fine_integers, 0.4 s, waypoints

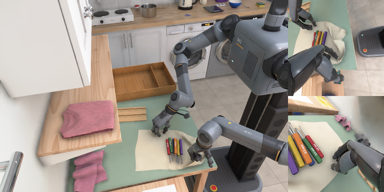R 511 24 837, 0 0 -100, 97 23 0, 15, tips 17 31 124, 25 63 125, 6 62 125, -13 40 66. L 363 243 853, -25 40 -88, -46 76 47, 39, tips 17 -8 124, 27 -83 125, 6 -44 75, -13 -40 67. Base. Camera 681 720 1699, -9 -76 -64, -99 16 -5
51095,2443,83655,19544,24590,-36,1505,1666,3101,12352,2493,6264,12453,560,6248,12470,-1312,4033,6648,36282,24251,85344,7894,-28156,-6947,3890,1653,-818,12398,2686,-8331,12520,560,-4385,7477,-1311,-4037,6689,0,0,0

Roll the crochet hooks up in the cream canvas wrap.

51125,2426,83565,19538,24583,-29,1553,1634,3012,12369,2522,6270,12351,560,6232,12489,-1312,4034,6717,35546,25498,85217,7917,-28161,-6885,3981,1666,-816,12399,2685,-8421,12419,560,-4387,7488,-1324,-4036,6700,0,0,3
